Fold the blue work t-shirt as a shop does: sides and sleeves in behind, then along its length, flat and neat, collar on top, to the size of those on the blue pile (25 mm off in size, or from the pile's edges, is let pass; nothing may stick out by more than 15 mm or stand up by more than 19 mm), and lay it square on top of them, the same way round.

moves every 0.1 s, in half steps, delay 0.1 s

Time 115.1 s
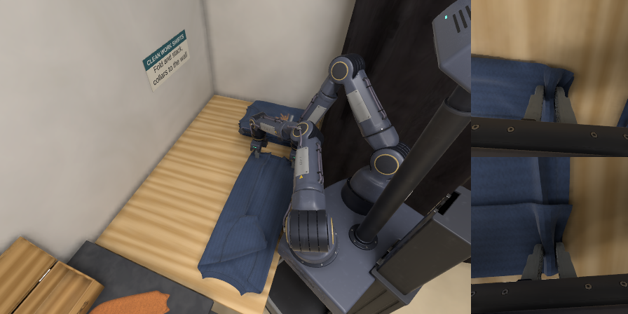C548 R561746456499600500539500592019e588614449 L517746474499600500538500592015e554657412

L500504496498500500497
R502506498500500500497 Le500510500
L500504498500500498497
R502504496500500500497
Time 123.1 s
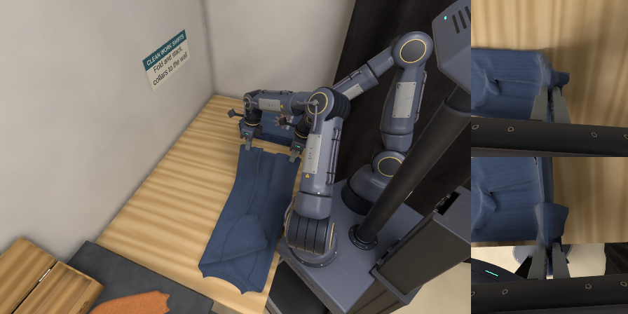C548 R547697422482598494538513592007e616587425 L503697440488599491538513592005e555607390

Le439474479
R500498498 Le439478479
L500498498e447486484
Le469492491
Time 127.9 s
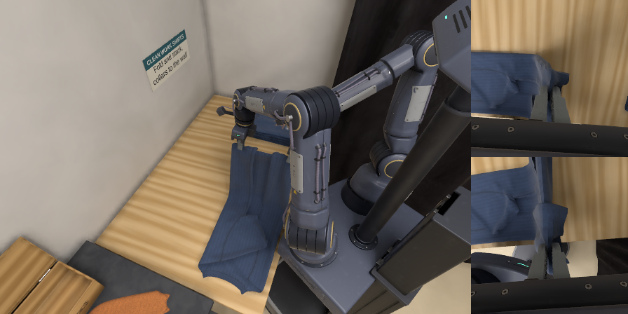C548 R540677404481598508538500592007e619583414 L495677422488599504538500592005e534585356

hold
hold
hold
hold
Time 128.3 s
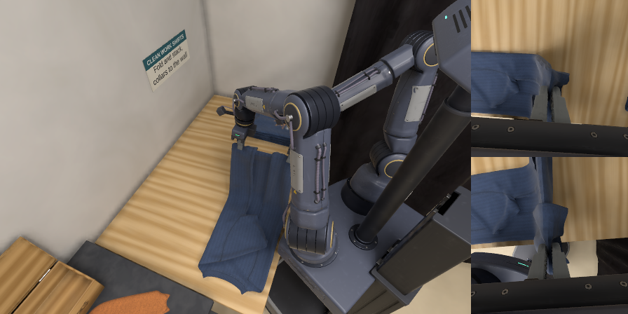C548 R540677404481598507538501592007e619583414 L495677422488599504538501592005e534585356

R502500498 L504498500
hold
hold
hold
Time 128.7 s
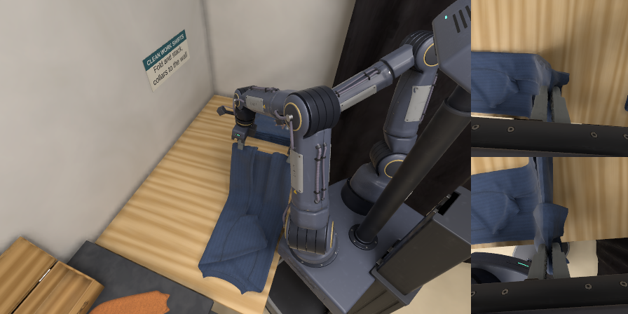C548 R540677404481598507538501592007e619583414 L496677422488599504538501592005e534585356

hold
B498503500
B494512500
B489521500
B487524500
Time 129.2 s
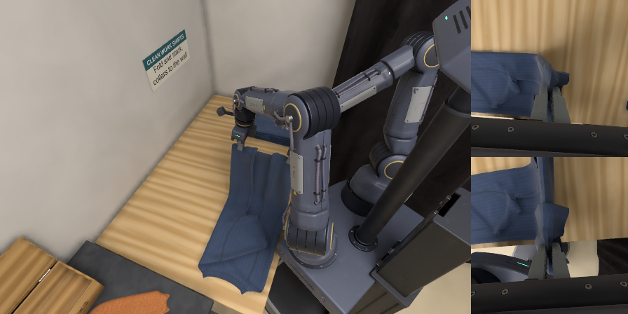C548 R539677402480598507538501592007e618583412 L495677420488599504538501592005e534585355

B491515500
hold
B499500500
B499501500
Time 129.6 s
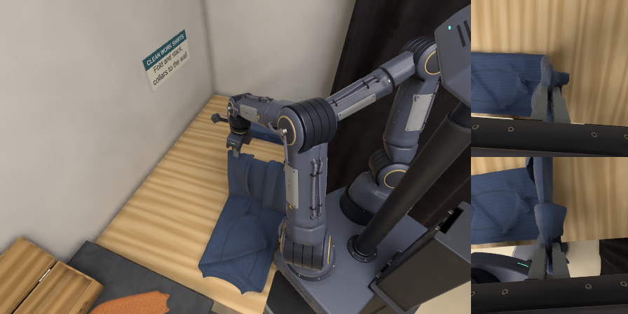C548 R536677395481598508538500592007e615583405 L492677413489599504538500592005e531585348

B499503500
L499498492 B498504500
B498505500
B497505500
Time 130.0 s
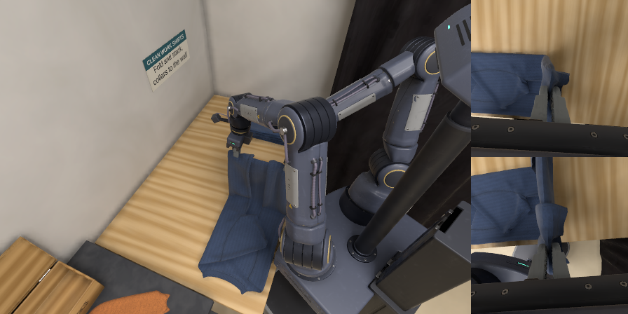C548 R536677394481598507538500592007e615583404 L492677413488599504538501592005e530585347

B497506500
B496506500
B496507499
B496507500
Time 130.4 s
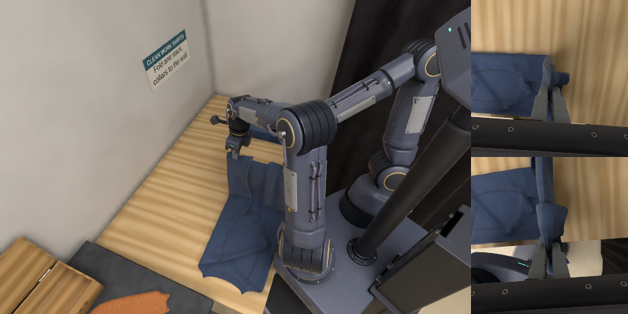C548 R535677391481598507538501592007e614583402 L490677410488599504538501592005e529585344

B496508500
B495509500
B495509500
B495509500
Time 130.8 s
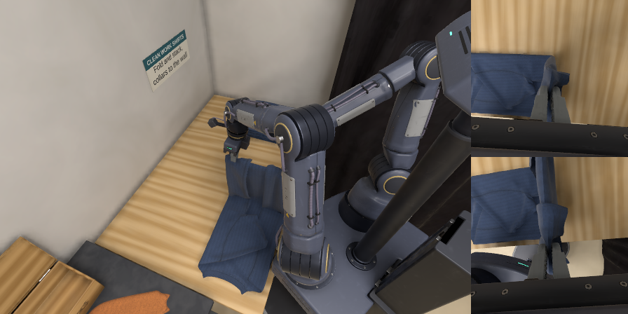C548 R533677388481598507538501592007e613583398 L489677407488599504538501592005e528585341

B495510500
B494510500
B494510500
B494510500
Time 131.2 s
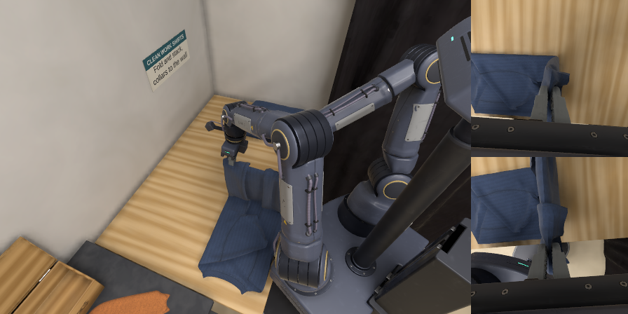C548 R531677383481598507538501592007e611583394 L487677402489599504538501592005e526585337

B495510500
B495510500
B495509500
B495509500
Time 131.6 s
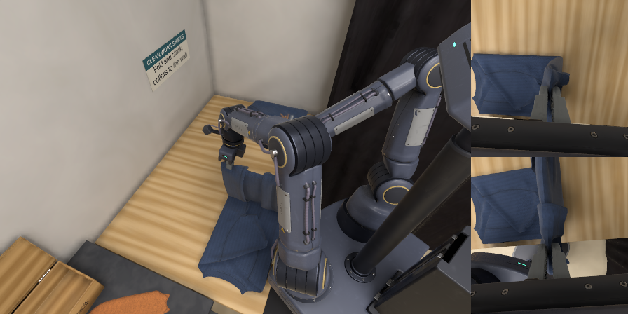C548 R529677379481598507538501592007e609583390 L485677398488599504538501592005e524585332

B495509500
B495508500
B495508500
B496507500
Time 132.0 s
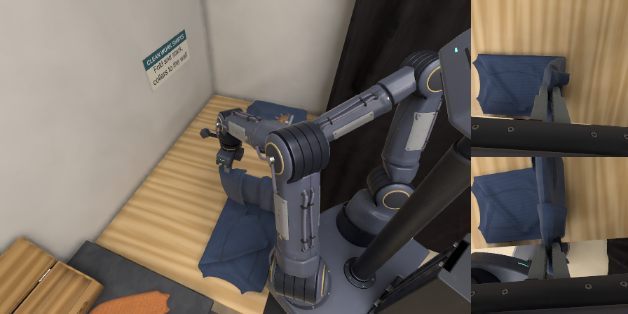C548 R528677375481598508538500592007e607583386 L484677394489599504538501592005e522585328

B496507499
B497506500
B497506500
B497505500
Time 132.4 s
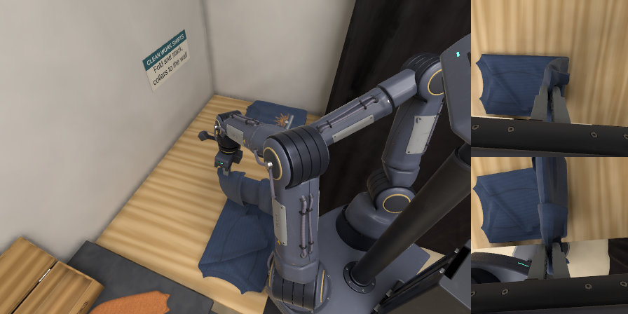C548 R527677373481598507538500592007e606583383 L483677391488599504539501592005e521585325

B498504500
B498503500
hold
hold
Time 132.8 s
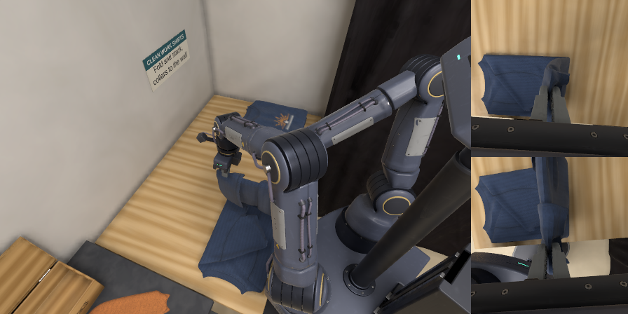C548 R526677371481598507538500592007e605583381 L482677389489599504539501592005e520585323

hold
hold
hold
hold
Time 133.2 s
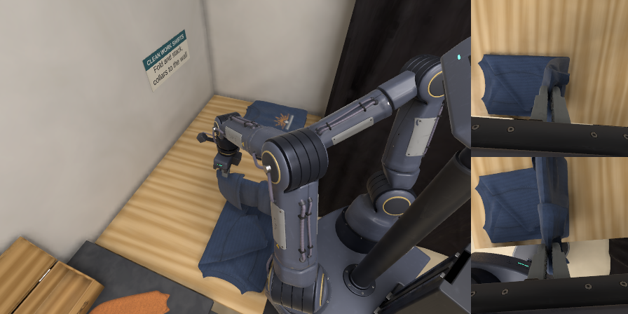C548 R526677371481598507538501592007e605583381 L482677389488599504539501592005e520585323

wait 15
R499504492502500500500 L499504492502500500500
R495510484504500498500 L495510484504500498500
R490518473506500496500 L490518473506500498500
R487526465508500497500 L487526463508500497500
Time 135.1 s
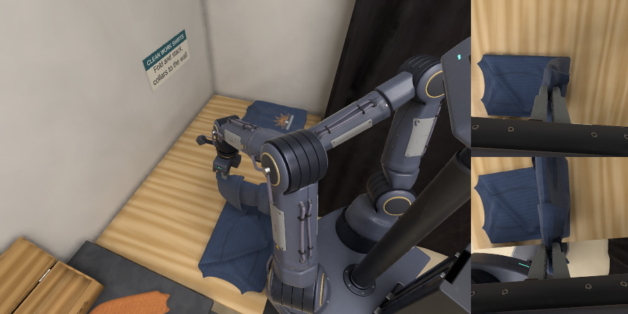C548 R525678369482598509538499592007e603583381 L481678387489599506539499592005e520585322

R483532459508500495500 L483530457510500497500
R484534455510500495500 L482532454512500497500
R483532457510500495500 L483532457512498497500
R487528461508500497500 L487530461510498499500
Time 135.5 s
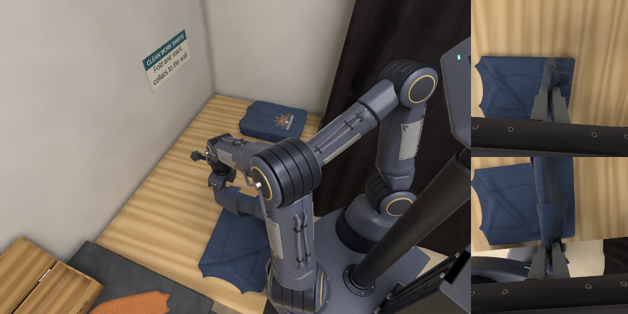C548 R522685360485598516538491592007e592584377 L478685379491599513539491592005e515583315

R490522471506500496500 L490522469508500499500
R493514481 L496512480
R499508490 L499506490
hold
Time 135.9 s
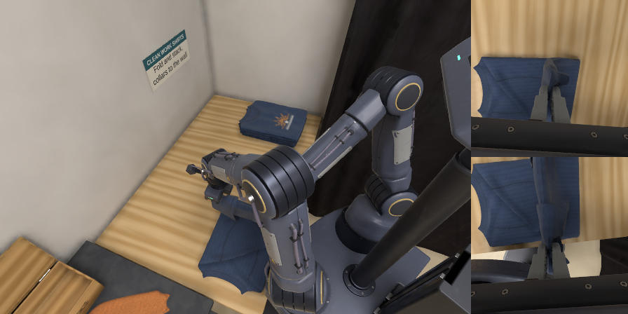C548 R520689355487597520538486591007e583585373 L476689374492598518538486591005e512583310

R504498498
R502498498
R502498498502500500500
L500498498
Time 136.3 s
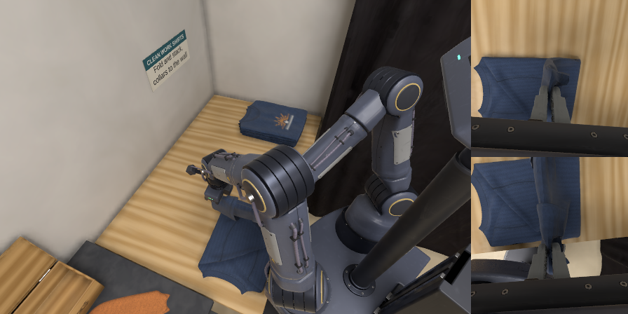C548 R520690355487597520538487591007e582585373 L476690373492598518538486591005e512583311

R498498500 L498498500 B499499500
R494500504 L494498502 B497498500
R490500505 L492498505 B494497500
R488498505 L487498507502500500500 B492496500
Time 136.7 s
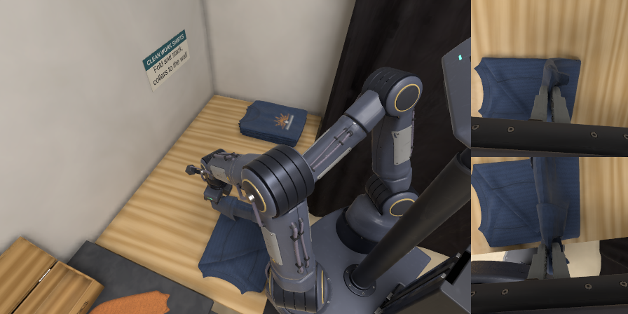C548 R519690355487597520538486591007e582585372 L475690373492598518538487591005e512583311

R483498507 L483498507 B490495500
R481498511 L479498508 B489494500
R477498512 L477498510 B488493500
R475498512 L475498512 B487492500
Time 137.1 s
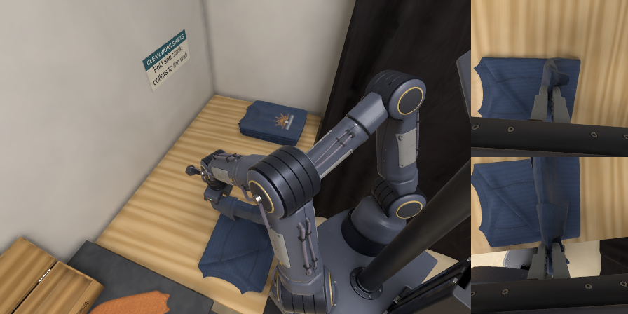C548 R519690355487597520538486591007e584586371 L475690373492598518538486591005e514584311

R473498512 L475498512 B487492500
R473500512 L473498512 B486492500
R473500510 L473498512 B486493500
R473498510 L473498510 B486493500
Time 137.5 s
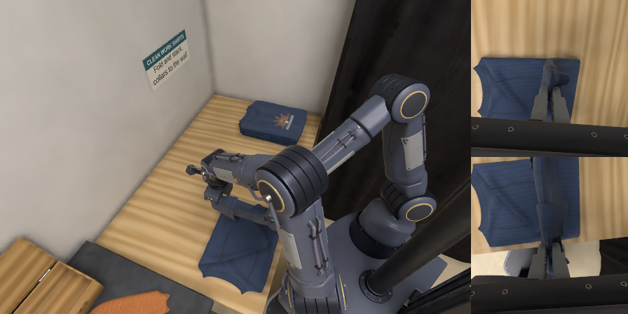C548 R519690355487597520538486591007e586588369 L475690373492598518538486591005e518585312

R477498510 L477496510 B487493500
R477498512 L477498510 B488493500
R481498509 L481500509 B490494500
R485500507 L483498507 B491495500
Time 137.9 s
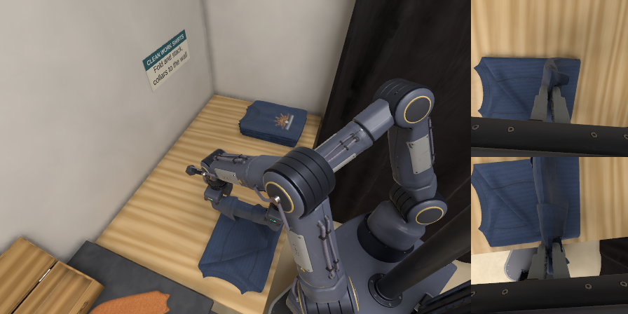C548 R519689355487597520538486591007e588590367 L475689373492598518538486591005e521587313

R488500505 L488498505 B493496500
R494498502 L494498504 B495497500
R496498500 B497498500
R498498504 L500500502
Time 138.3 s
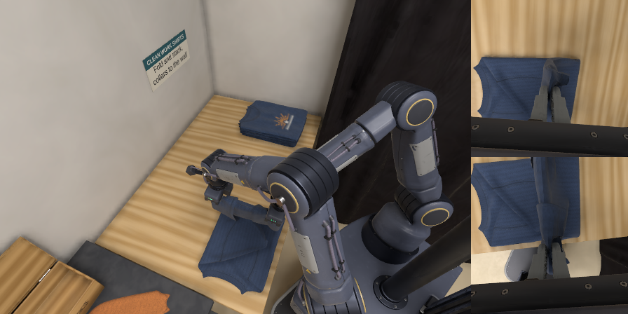C548 R520690355487597520538486591007e589591366 L476690373492598518538486591005e523588313

R502498504 L502498502 B499501500
R504498506 L502498506 B499502500
R504500504 L504498506 B498503500
R505498508 L505496508 B497504500
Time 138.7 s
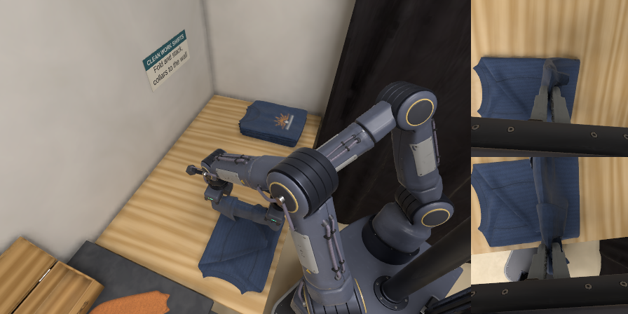C548 R519689355487597520538486591007e589591366 L475690373492598518538486591005e523588314

R505498512 L505496512 B495505500
R505498514 L505498514 B495506500
R507500517 L505500516 B494507500
R506498521 L506498521 B493508500
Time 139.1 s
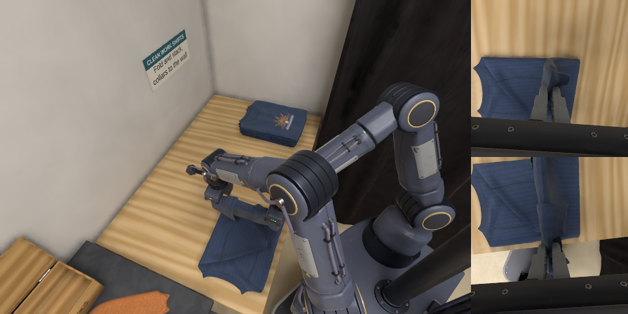C548 R519690355487597520538486591007e590591365 L476690373492598518538486591005e523589313

R506498521 L506498521 B492508500
R508498523 L508496523 B492509500
R508500525 L508498525 B492510500
R506500527 L508498527 B491510500
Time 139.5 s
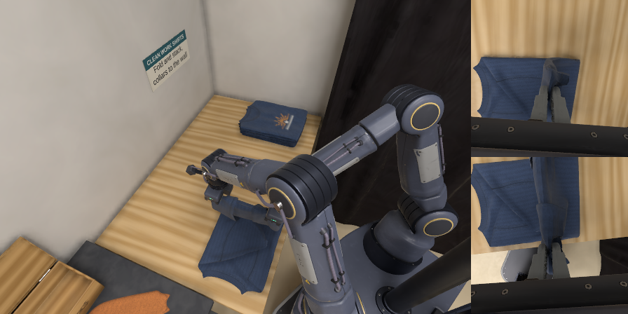C548 R520690355487597520538486591007e591591362 L476690373492598518538486591005e522590311

R508498529 L508500529 B490511500
R510498529 L510498531 B489512500
R508498529500500500500 L508498531 B489512499
R508498531 L508498531 B489512499
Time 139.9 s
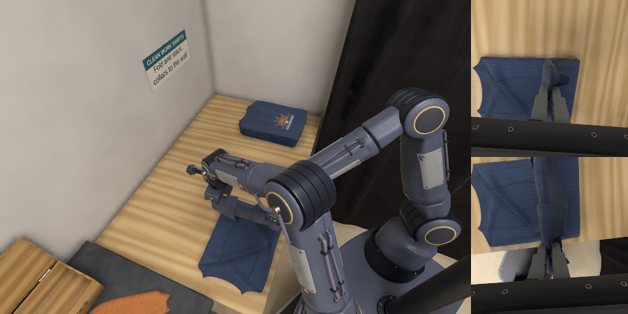C548 R520690355487597520538486591007e591590359 L476690374492598518538486591005e522591310

R509498533 L509498533 B489513500
R509498535 L509498533 B488513500
R507498533 L507498533 B488513500
R509498533 L509498533 B489513500
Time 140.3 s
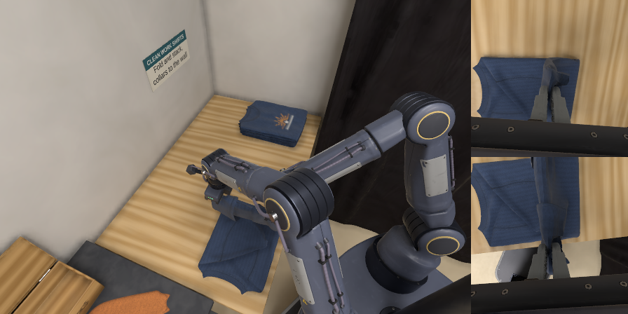C548 R520690355487597520538486591007e592590355 L476690374492598518538486591005e521594308

R509498535 L509498533 B489513500
R507500535 L507498535 B488513500
R508498531 L507498533 B488513499
R510498531 L510498531 B489513499
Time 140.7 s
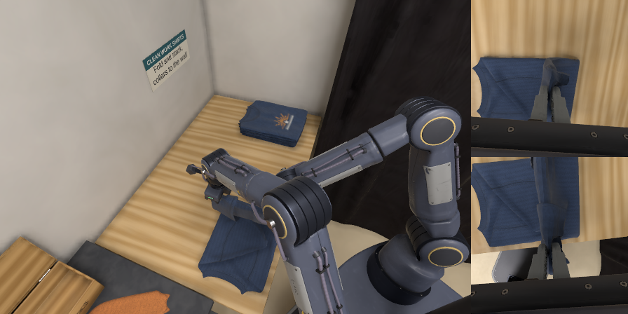C548 R520690355487597520538486591007e593591351 L476690374492598518538486591005e520597305

R508498531 L508498531 B489513500
R508500531 L508500529 B489512500
R508498529 L508498529 B490512500
R508498527 L508496527 B491511500
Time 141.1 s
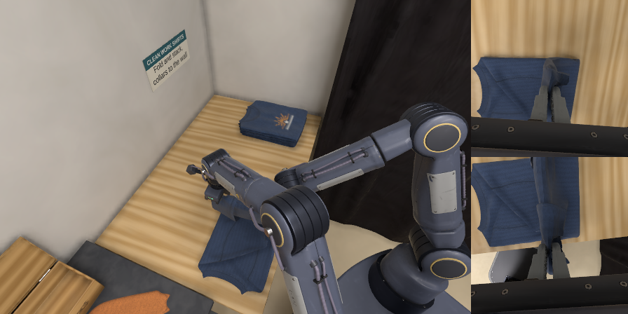C548 R520690355488597520538486591007e594591346 L476690374492598518538486591005e520600303

R506498527 L506498527 B491510500
R506498525 L506500523 B491509500
R508498521 L506498521 B492509500
R507500519 L507498519 B493508500
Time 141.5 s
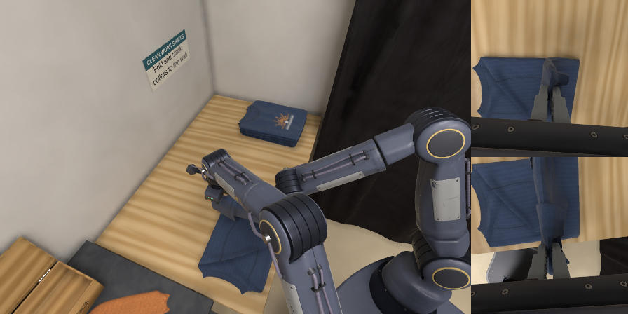C548 R520690356487597520538486591007e594591343 L476690374492598518538486591005e519603301

R505500516 L505500516 B494507500
R505498514 L505498516 B494506500
R505498512 L505498512 B495505499
R503498510 L503498508 B496505499
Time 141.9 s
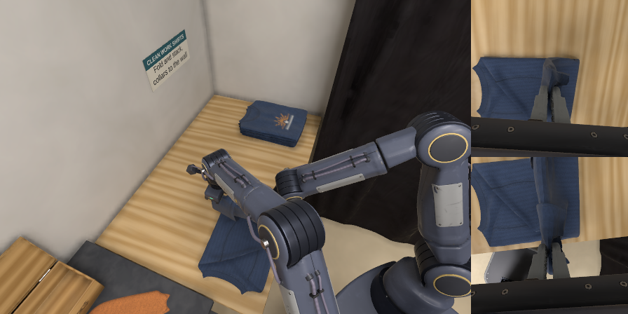C548 R520690355487597520538486591007e594592340 L476690374492598518538486591005e518605300

R503498508 L504498506 B497504500
R502498504 L502498504 B498502500
L502498502 B499501500
hold
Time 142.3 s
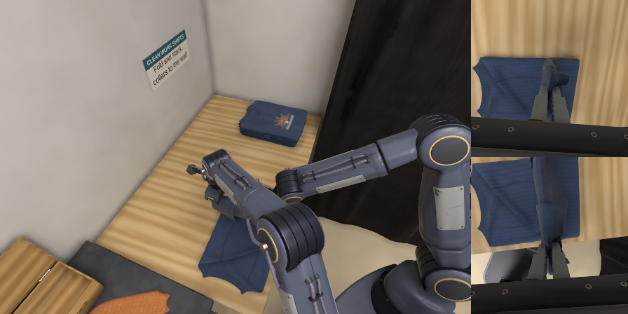C548 R520690355487597520538486591007e594592339 L476690374492598519539486591005e518606299

hold
hold
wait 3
R500502496 L500500494
R499504492502500500500 L499504490502500498500
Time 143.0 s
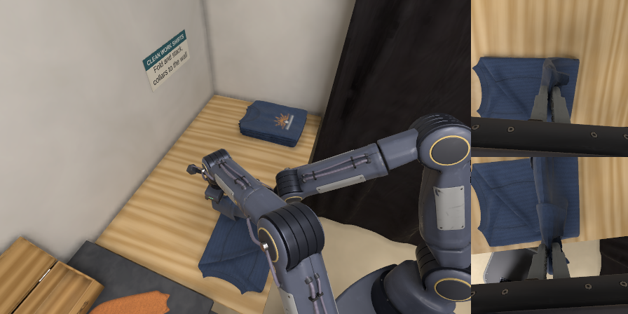C548 R520689355487597520539486591007e594592338 L476690374492598518539486591005e518606299

R495508486504500498500 L495508486
R494512479504500498500 L493512481504500498500
R492516475504500498500 L492516477504500496500
R490520473506500498500 L490518473506500496500
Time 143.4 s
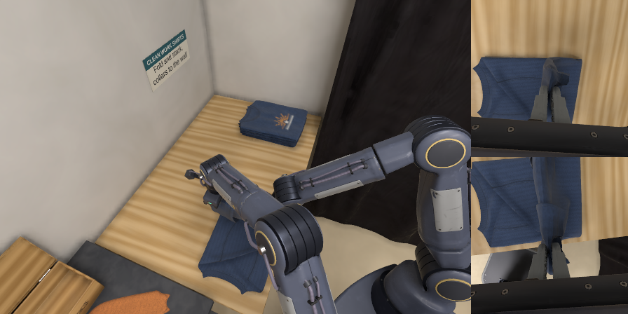C548 R519692352488597522539484591007e592592337 L475692371494598520538484591005e517605297

R488524469506500496500 L490524469506500496500
R489528465508500497500 L489528467506500494500
R489532465508500497500 L487532465508500495500
R487536461508500495500 L485534463508500495500
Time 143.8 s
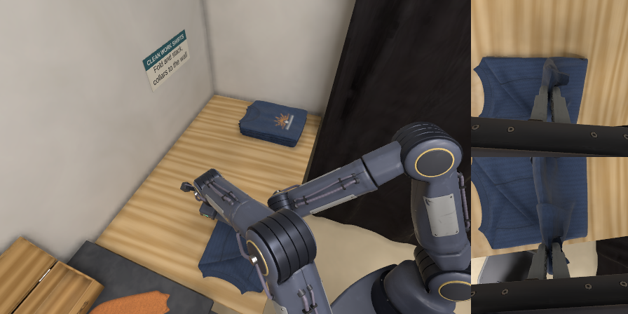C548 R516698346490596527538478590007e585593334 L472698365497597524538478590005e513603293

R485538461508500495500 L487538461508500495500
R485540461510500497500 L485540461509502493500
R485544461510500497500 L485542461511502493500
R487542463510500495500 L487542463510500495500
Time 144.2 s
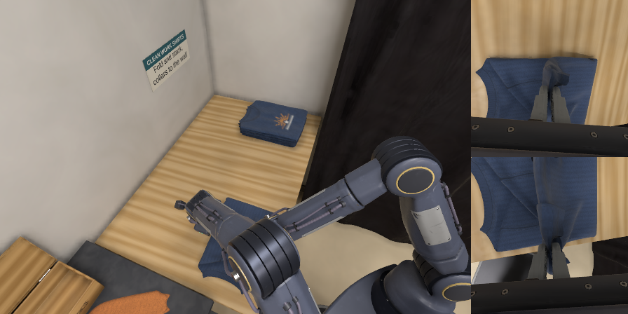C548 R513706338494594533538471588007e575597327 L469706357501595531538471588005e506602288

R492528477 L494526475506500496500
hold
L502498500
R504498498
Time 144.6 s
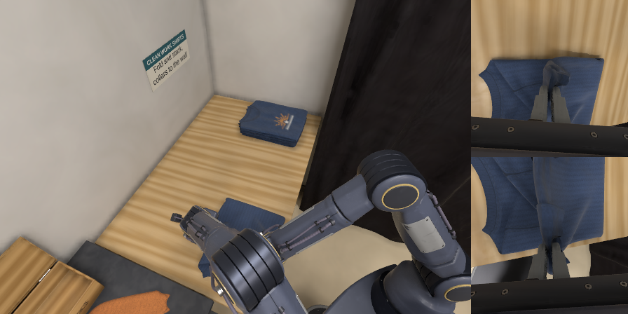C548 R511711334496593537537467587007e567600322 L467711353504594534537467587005e499603285

hold
R502498498 L502498498
R502500498 L502500498
R497516488504500498500 L497518486504500498500
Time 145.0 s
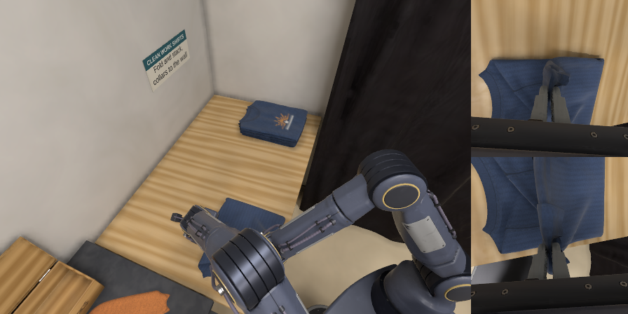C548 R511711334496593537537467587007e568600322 L467711353504594534537467587005e499604285

R490538473508500497500 L490538473506500494500
R487550465510500495500 L487548463509500493500
R487552463510500497500 L487550463511500493500
R489548467510500497500 L491550467510502495500
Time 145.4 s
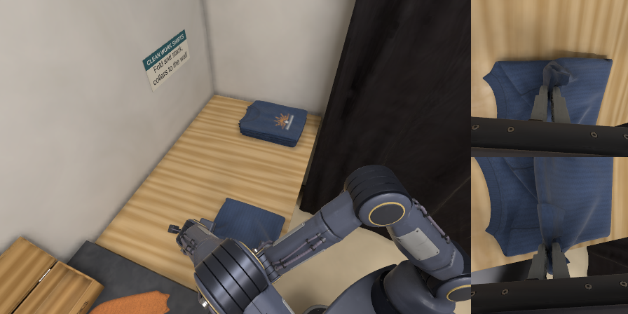C548 R509719329498591542536462585007e561604317 L465719347507592538536462585005e493606282

R490548469510500497500 L490550469508502495500
R492546473508500497500 L490546473508500495500
R492544473506500496500 L492542475508500495500
R492540475506500496500 L494540475506500494500
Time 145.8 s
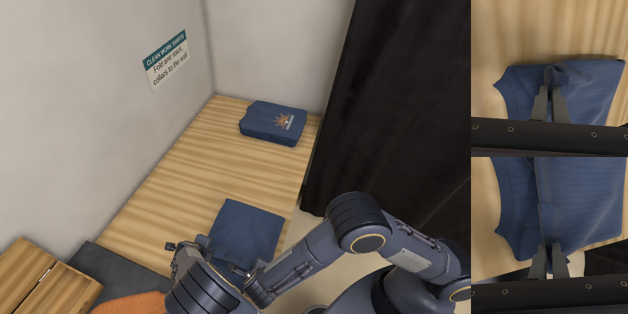C548 R507728323500588547535456583007e552613307 L463728342510590543535456583005e481613276

R494538477506498496500 L494538477506502496500
R495532482506498498500 L496530480506502496500
R497526484 L497526484
R499518488502500500500 L497518488502500498500
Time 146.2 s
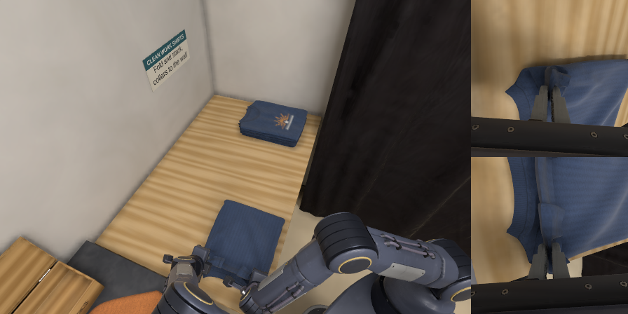C548 R505737318502586551534451580007e546621301 L461737337514587548534451580005e473620270

R499514492 L499514492502500498500
R500508496502500498500
hold
R502498498500500500500
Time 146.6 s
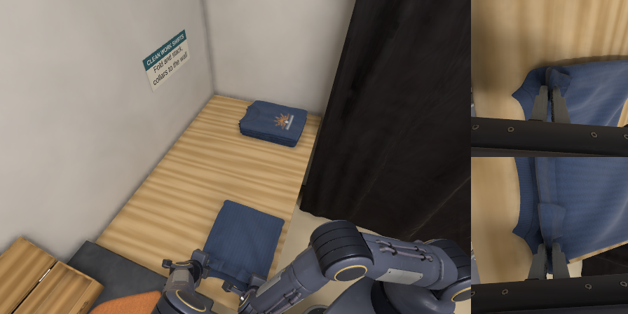C548 R504740317503585552533450580007e544624299 L460740336515586549534450580005e470623268

hold
R502498500
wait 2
R504498502
hold
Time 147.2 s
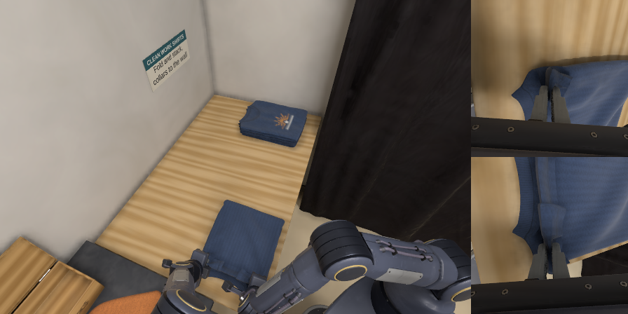C548 R504740317503585552533450580007e544624299 L460740336515586548534450580005e470623268

hold
hold
R502498498500500500521 L502498500500500500521
hold
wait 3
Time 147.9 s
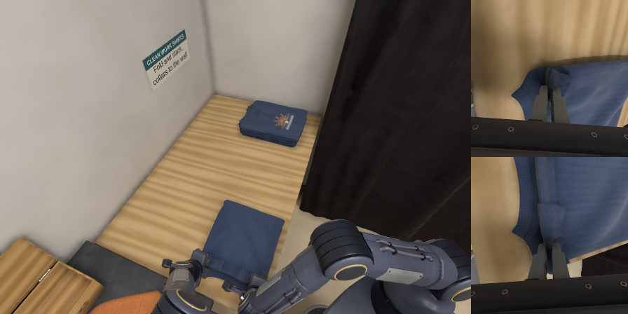C548 R504739317503585552533450580007e544624299 L460740336515586548534450580007e470623268

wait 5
L504498500
hold
hold
hold
R500490496 L500490494500500502500
R499482490498500502500 L499480490498500502500
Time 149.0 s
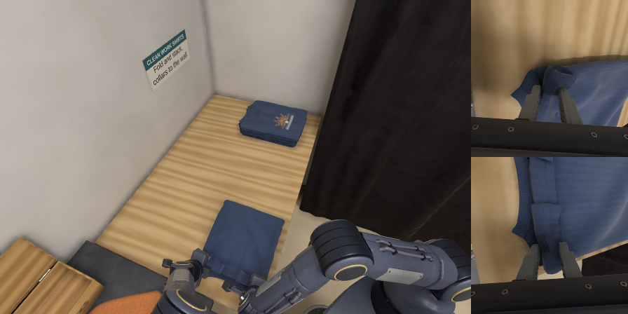C548 R504739317503585552533450580028e544624299 L460740336515586548534450580026e470623268

R497472486494500504500 L497470488494500504500
R497468488492500505500e514474525 L497468488490500503500
R499466492487500507500e519470534 L499466490486500505500
R498466496483500507500e523466536 L500466494483500507500
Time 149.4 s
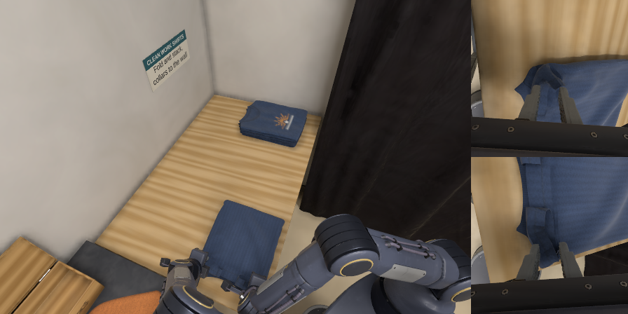C548 R503735315501587549534454582028e547620301 L460735333513588545534453581026e474618269

R502470502481500509500e527466540 L506470502479502506500
R503474512481500511500 L511474509478502504500
R504480524481500513500 L517480517478502504500
R504482530479500514500 L520484522477502506500
